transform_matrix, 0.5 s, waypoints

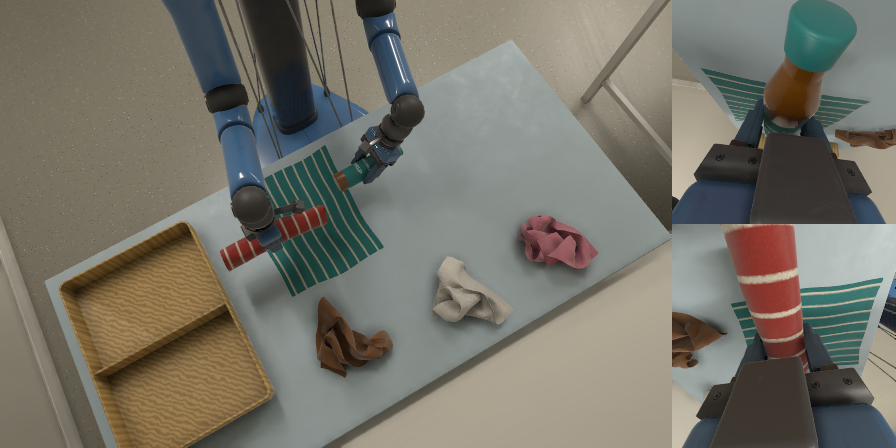R 521 -312 146, 0 1 -100, -100 0 0, 52. L 457 -20 85, 1 -52 -85, 100 0 1, 52. Base. Camera 933 -301 1318, -29 11 -95, 48 88 -4
right matrix: 0.002 -1.000 -0.001 0.521 -1.000 -0.002 0.012 -0.312 -0.012 0.001 -1.000 0.146; gripper: 0.052
left matrix: 0.001 1.000 0.009 0.457 0.852 0.004 -0.524 -0.020 -0.524 0.008 -0.852 0.085; gripper: 0.052
base: 0.000 0.000 0.000

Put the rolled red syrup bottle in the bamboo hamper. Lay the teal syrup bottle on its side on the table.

right matrix: 0.006 -1.000 0.003 0.521 -1.000 -0.006 -0.001 -0.308 0.001 -0.003 -1.000 0.150; gripper: 0.042
left matrix: 0.001 1.000 0.010 0.457 0.848 0.004 -0.529 -0.016 -0.529 0.009 -0.848 0.087; gripper: 0.042
base: 0.000 -0.017 0.000
